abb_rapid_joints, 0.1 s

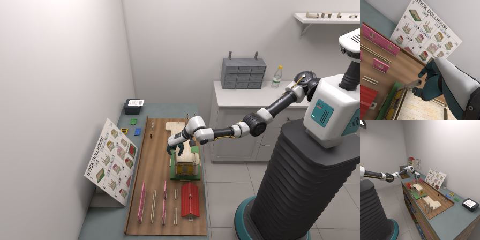R joints 53 -4 48 -19 -67 28, 701 -234 204, 2 0 -100, 92 -39 2, 17, tips 15 24 124, 15 69 126, 7 44 71, -10 41 61, -21 39 56. Torso joints 457. Base. Camera 954 560 1119, -26 -73 -63, -94 33 0
MoveAbsJ [52.7,-3.8,48.3,-19.2,-66.7,27.6], vmax, fine, tool0;
g_MoveTo 17.0;
Set_thumb [14.8,24.4,124.5];
Set_index [14.9,69.3,125.5];
Set_middle [6.5,43.7,70.8];
Set_ring [-10.0,40.8,61.2];
Set_little [-21.1,38.7,55.8];
Set_torso [457.4];
Set_base [0.0,0.0,0.0];

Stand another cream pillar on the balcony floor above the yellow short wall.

MoveAbsJ [52.7,-3.9,48.5,-19.2,-66.8,27.6], vmax, fine, tool0;
g_MoveTo 16.3;
Set_thumb [14.9,25.0,124.7];
Set_index [14.8,68.8,125.5];
Set_middle [6.5,43.7,72.8];
Set_ring [-10.0,40.8,62.8];
Set_little [-21.2,39.1,57.1];
Set_base [-0.1,0.0,0.0];
